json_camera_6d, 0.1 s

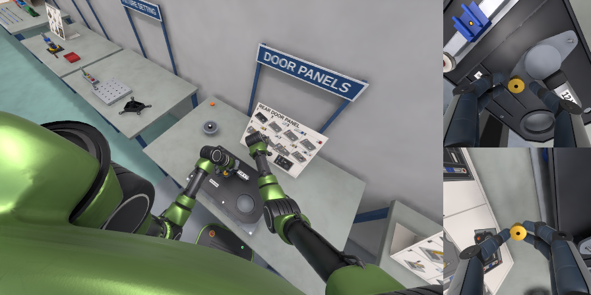R 212 42 969, 0 51 86, -76 56 -34, 17, tips 0 -18 145, 12 17 146, -12 16 146. L 25 141 880, 0 53 85, 99 -10 6, 40, tips 0 29 146, 12 -28 147, -12 -29 147. Base. Camera 929, 0 -53 -85
{"right": {"position": [0.212, 0.042, 0.969], "rotation": [0.651, 0.652, -0.389, -0.759, 0.558, -0.335], "gripper": 0.017, "thumb": [0.000, -0.018, 0.145], "index": [0.012, 0.017, 0.146], "middle": [-0.012, 0.016, 0.146]}, "left": {"position": [0.025, 0.141, 0.880], "rotation": [-0.116, -0.843, 0.525, 0.993, -0.098, 0.062], "gripper": 0.040, "thumb": [0.000, 0.029, 0.146], "index": [0.012, -0.028, 0.147], "middle": [-0.012, -0.029, 0.147]}, "base": [0.000, 0.000, 0.000]}

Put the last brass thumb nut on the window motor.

{"right": {"position": [0.197, 0.006, 0.963], "rotation": [0.335, 0.835, -0.437, -0.942, 0.293, -0.163], "gripper": 0.003, "thumb": [0.000, -0.007, 0.141], "index": [0.012, 0.008, 0.143], "middle": [-0.012, 0.007, 0.143]}, "left": {"position": [0.025, 0.140, 0.880], "rotation": [-0.316, -0.805, 0.502, 0.949, -0.267, 0.168], "gripper": 0.040, "thumb": [0.000, 0.029, 0.146], "index": [0.012, -0.028, 0.147], "middle": [-0.012, -0.029, 0.147]}, "base": [0.000, 0.000, 0.000]}
